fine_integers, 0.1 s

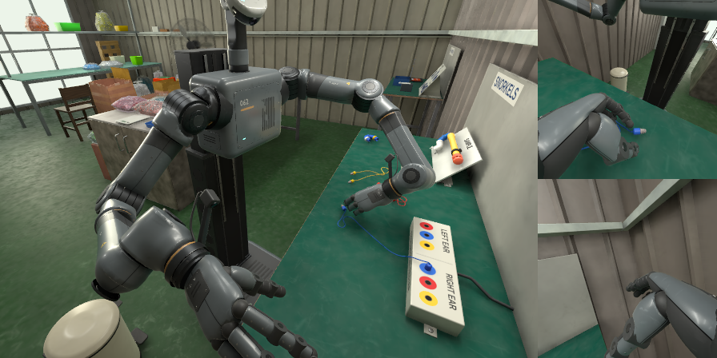R 557 -455 242, 69 50 -52, 70 -64 32, 96, tips 17 -13 122, 29 106 123, 6 107 125, -18 107 121. L 451 117 44, -43 43 -79, 51 84 18, 14, tips 17 -25 123, 25 -67 125, 6 -44 75, -13 -40 66. Base. Camera 651 -610 559, -53 67 -51, 79 62 0
55697,-45519,24224,-23094,-12793,-14703,9600,1684,-1272,12193,2906,10597,12349,560,10700,12461,-1797,10679,12108,45149,11727,4429,-6076,-24667,-4458,1383,1658,-2523,12347,2534,-6715,12507,560,-4397,7464,-1313,-4045,6649,0,0,0

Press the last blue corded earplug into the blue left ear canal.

55680,-45525,24258,-23094,-12795,-14707,9600,1682,-1267,12195,2905,10593,12351,560,10697,12462,-1797,10676,12109,45152,11725,4282,-6083,-24679,-4471,1410,1656,-2523,12348,2570,-6770,12492,560,-4399,7476,-1352,-4052,6591,4,0,-4
